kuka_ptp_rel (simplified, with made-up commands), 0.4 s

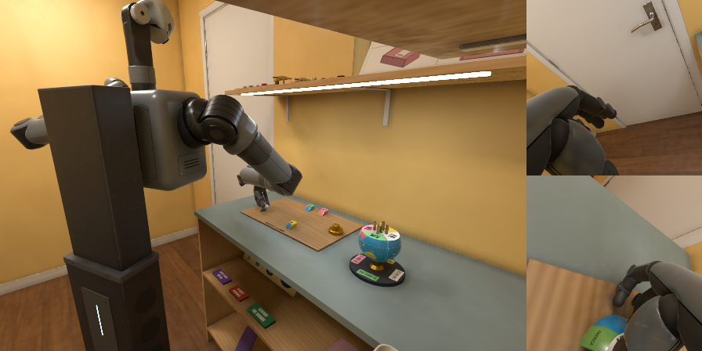R joints 39 29 -58 84 27 -64 21, 609 -84 21, -4 -31 -95, 82 54 -21, 32, tips 17 12 124, 27 77 109, 6 44 75, -14 68 121. L joints -30 75 55 131 84 -82 23, 416 444 397, 0 -1 -100, -100 -1 0, 96, tips 17 13 122, 29 -106 123, 6 -107 125, -18 -107 121. Torso joints 739. Base. Camera -484 -598 495, 88 41 -25, 42 -91 -1

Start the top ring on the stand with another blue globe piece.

R: PTP_REL {A1 2.71, A2 -5.00, A3 -1.09, A4 -4.94, A5 -0.65, A6 -0.33, A7 1.05}
R: GRIP(31.8)
